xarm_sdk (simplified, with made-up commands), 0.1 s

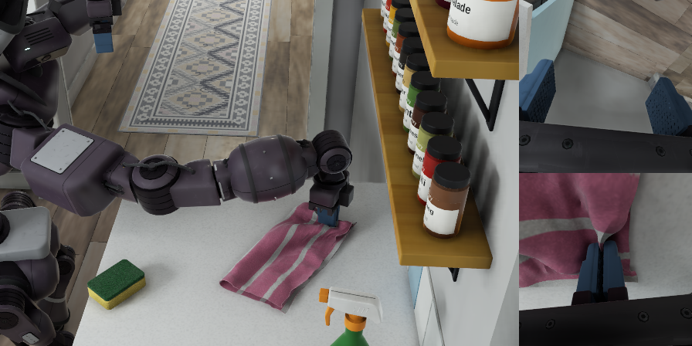R 885 -511 28, 4 2 -100, 63 78 4, 3. L 456 -52 269, 0 0 -100, 0 100 0, 94. Camera 501 -1605 990, 17 79 -59, 98 -20 1
right.set_servo_cartesian([885.1, -510.9, 28.3, 177.6, 0.9, 140.9])
right.set_gripper_position(23)
left.set_servo_cartesian([456.1, -52.1, 269.2, -180.0, 0.0, 179.9])
left.set_gripper_position(850)

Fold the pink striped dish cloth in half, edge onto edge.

right.set_servo_cartesian([886.7, -508.0, 21.1, 177.5, 0.9, 140.9])
right.set_gripper_position(40)
left.set_servo_cartesian([456.1, -52.3, 269.1, -180.0, 0.0, 179.9])
